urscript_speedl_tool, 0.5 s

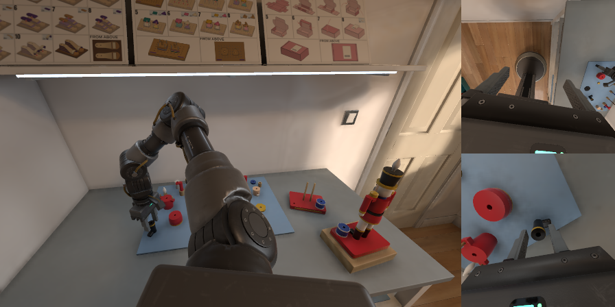R -319 579 494, 0 100 0, -23 0 -97, 42. L -403 132 -33, 0 100 0, 9 0 100, 110. Base. Head -85 28. Camera 635, 0 47 88, 100 0 0

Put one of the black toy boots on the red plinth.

speedl(in_tool([0.000, 0.001, 0.003, 0.00, 0.00, 0.00]), a=5) # right
rq_move(254) # right
speedl(in_tool([0.000, 0.000, 0.000, 0.00, 0.00, 0.00]), a=5) # left
rq_move(0) # left
set_base([0.000, 0.000, 0.000])
set_head([0.00, 0.00])
